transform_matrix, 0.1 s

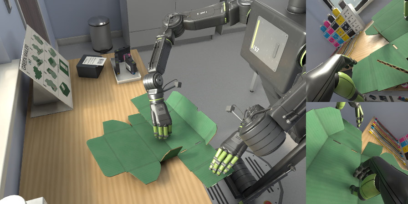R 470 -21 818, 1 0 -100, -2 100 0, 23, tips 15 28 124, 21 64 125, 4 67 125, -12 67 122, -28 68 109. L 320 195 823, 30 15 -94, -85 -40 -34, 96, tips 15 12 123, 22 -104 125, 4 -107 125, -12 -107 121, -28 -105 102. Base. Camera 723 672 1641, -21 -72 -66, -96 29 -1
right matrix: -1.000 -0.018 0.005 0.470 -0.018 1.000 -0.003 -0.021 -0.005 -0.003 -1.000 0.818; gripper: 0.023; thumb: 0.015 0.028 0.124; index: 0.021 0.064 0.125; middle: 0.004 0.067 0.125; ring: -0.012 0.067 0.122; little: -0.028 0.068 0.109
left matrix: 0.428 -0.851 0.303 0.320 -0.904 -0.402 0.147 0.195 -0.003 -0.337 -0.941 0.823; gripper: 0.096; thumb: 0.015 0.012 0.123; index: 0.022 -0.104 0.125; middle: 0.004 -0.107 0.125; ring: -0.012 -0.107 0.121; little: -0.028 -0.105 0.102
base: 0.000 0.000 0.000

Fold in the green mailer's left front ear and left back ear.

right matrix: -1.000 -0.019 0.000 0.468 -0.019 1.000 -0.013 -0.023 0.000 -0.013 -1.000 0.809; gripper: 0.032; thumb: 0.014 0.024 0.125; index: 0.022 0.074 0.127; middle: 0.004 0.067 0.126; ring: -0.013 0.069 0.122; little: -0.028 0.069 0.109
left matrix: 0.427 -0.852 0.303 0.322 -0.904 -0.401 0.145 0.195 -0.002 -0.336 -0.942 0.819; index: 0.022 -0.106 0.124; ring: -0.013 -0.107 0.122
